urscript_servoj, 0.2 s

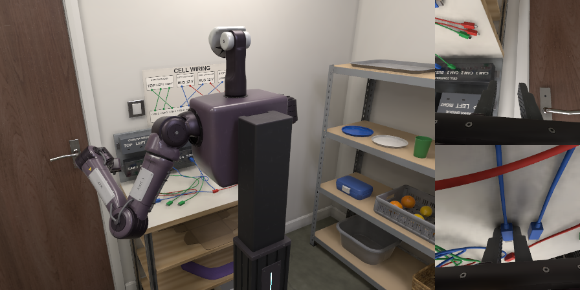R joints 78 24 -122 46 -64 47 -17, 504 -205 16, -36 40 -84, -73 -68 0, 15. L joints -14 32 35 120 -70 -30 60, 488 368 209, 74 -18 -64, 23 97 0, 31. Torso joints 786. Base. Camera -787 538 792, 82 -45 -36, -49 -87 -2
servoj([1.3604, 0.4112, -2.1245, 0.8034, -1.1180, 0.8233, -0.3049]) # right
rq_move(220) # right
servoj([-0.2411, 0.5647, 0.6038, 2.1020, -1.2292, -0.5194, 1.0409]) # left
rq_move(184) # left
set_torso([0.786])
set_base([0.000, 0.000, 0.0000])

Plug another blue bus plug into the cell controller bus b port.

servoj([1.3610, 0.4130, -2.1223, 0.8069, -1.1183, 0.8208, -0.3036]) # right
rq_move(255) # right
